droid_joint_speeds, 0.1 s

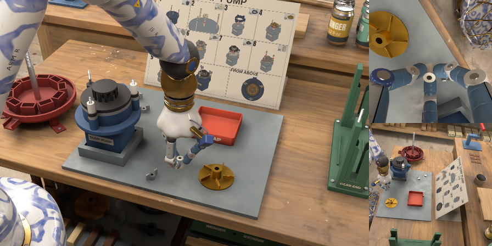R joints 40 28 7 115 -5 37 -145, 401 -233 891, 0 0 -100, -42 91 0, 10, tips 0 -14 145, 11 6 145, -11 6 145. Torso joints 536. Base. Camera -247 -452 1530, 75 24 -62, 31 -95 1

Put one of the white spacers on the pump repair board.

[-0.17, 0.36, -0.21, 0.01, 0.11, -0.38, -0.10, 1.00, 0.000, 0.000, 0.000, 0.000, 0.000, 0.000, 0.000, 0.000, 0.000, -0.001, 0.000, 0.000, 0.00]
